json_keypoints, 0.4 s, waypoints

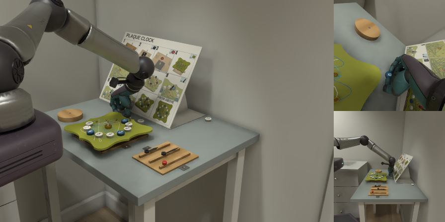R 624 211 -2, 0 0 -100, 17 99 0, 12, tips 17 27 106, 18 63 108, 7 44 74, -10 41 66, -21 39 59. Base. Camera -263 -646 507, 75 55 -37, 59 -81 2
{"arm": {"points": [624.1, 210.8, 118.4, 621.4, 195.5, -1.7, 626.8, 226.6, -1.6], "thumb": [17.2, 26.8, 106.4], "index": [17.8, 62.9, 108.0], "middle": [6.5, 43.8, 73.9], "ring": [-9.6, 40.5, 65.5], "little": [-21.4, 39.4, 59.0]}, "base": [0.0, 0.0, 0.000]}

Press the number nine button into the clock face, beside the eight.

{"arm": {"points": [623.3, 210.2, 134.9, 621.3, 200.5, 14.9, 625.0, 220.1, 14.9], "thumb": [18.2, 40.3, 101.0], "index": [19.9, 48.5, 100.3], "middle": [6.5, 43.9, 68.6], "ring": [-9.6, 40.4, 60.2], "little": [-21.0, 39.4, 55.0]}, "base": [0.0, -0.2, 0.000]}
